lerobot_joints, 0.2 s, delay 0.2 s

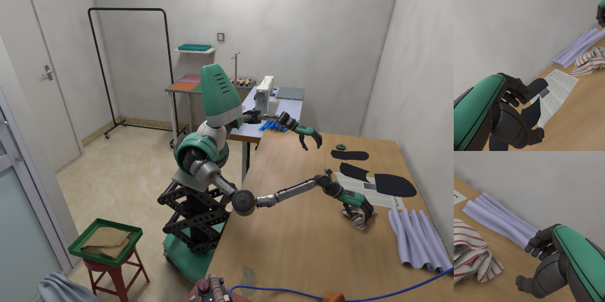R joints 80 28 -50 69 27 -56 37, 794 -191 906, 38 -1 -93, 92 -3 38, 42, tips 15 19 124, 21 75 125, 4 75 125, -12 75 122, -28 78 109. L joints 61 67 -36 128 43 -60 45, 578 199 977, 46 -11 -88, -86 18 -47, 52, tips 15 -13 124, 21 -80 125, 4 -80 125, -12 -81 122, -27 -83 109. Torso joints 154. Base. Camera 537 -1189 1731, -26 82 -51, 95 30 -1
{"right_j1.pos": 80.0, "right_j2.pos": 27.6, "right_j3.pos": -50.2, "right_j4.pos": 69.2, "right_j5.pos": 26.6, "right_j6.pos": -55.8, "right_j7.pos": 37.2, "right_grip.pos": 43, "right_thumb_x.pos": 15.0, "right_thumb_y.pos": 18.5, "right_thumb_z.pos": 124.1, "right_index_x.pos": 20.9, "right_index_y.pos": 74.9, "right_index_z.pos": 125.0, "right_middle_x.pos": 4.1, "right_middle_y.pos": 75.2, "right_middle_z.pos": 124.9, "right_ring_x.pos": -12.4, "right_ring_y.pos": 75.4, "right_ring_z.pos": 121.9, "right_little_x.pos": -27.5, "right_little_y.pos": 77.7, "right_little_z.pos": 109.4, "left_j1.pos": 61.3, "left_j2.pos": 66.8, "left_j3.pos": -36.1, "left_j4.pos": 128.1, "left_j5.pos": 42.8, "left_j6.pos": -59.9, "left_j7.pos": 45.4, "left_grip.pos": 54, "left_thumb_x.pos": 15.0, "left_thumb_y.pos": -13.4, "left_thumb_z.pos": 124.4, "left_index_x.pos": 20.9, "left_index_y.pos": -80.3, "left_index_z.pos": 125.3, "left_middle_x.pos": 4.4, "left_middle_y.pos": -79.8, "left_middle_z.pos": 124.9, "left_ring_x.pos": -12.5, "left_ring_y.pos": -81.2, "left_ring_z.pos": 121.8, "left_little_x.pos": -27.1, "left_little_y.pos": -83.1, "left_little_z.pos": 109.5, "t1.pos": 154.4, "forward.pos": 0.0, "left.pos": 0.0, "turn_left.pos": 0.0}

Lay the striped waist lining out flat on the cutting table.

{"right_j1.pos": 84.1, "right_j2.pos": 29.2, "right_j3.pos": -49.2, "right_j4.pos": 73.4, "right_j5.pos": 28.3, "right_j6.pos": -60.3, "right_j7.pos": 36.8, "right_grip.pos": 43, "right_thumb_x.pos": 15.3, "right_thumb_y.pos": 18.2, "right_thumb_z.pos": 123.9, "right_index_x.pos": 20.9, "right_index_y.pos": 75.0, "right_index_z.pos": 125.0, "right_middle_x.pos": 4.0, "right_middle_y.pos": 75.1, "right_middle_z.pos": 124.9, "right_ring_x.pos": -12.4, "right_ring_y.pos": 75.3, "right_ring_z.pos": 121.9, "right_little_x.pos": -27.4, "right_little_y.pos": 77.6, "right_little_z.pos": 109.4, "left_j1.pos": 67.0, "left_j2.pos": 66.7, "left_j3.pos": -33.2, "left_j4.pos": 129.4, "left_j5.pos": 47.6, "left_j6.pos": -64.5, "left_j7.pos": 44.0, "left_grip.pos": 54, "left_thumb_x.pos": 15.2, "left_thumb_y.pos": -13.7, "left_thumb_z.pos": 124.3, "left_index_x.pos": 20.9, "left_index_y.pos": -80.7, "left_index_z.pos": 125.0, "left_middle_x.pos": 4.4, "left_middle_y.pos": -79.9, "left_middle_z.pos": 124.8, "left_ring_x.pos": -12.5, "left_ring_y.pos": -81.0, "left_ring_z.pos": 121.8, "left_little_x.pos": -27.1, "left_little_y.pos": -83.2, "left_little_z.pos": 109.4, "t1.pos": 129.2, "forward.pos": 0.0, "left.pos": 0.0, "turn_left.pos": 0.0}
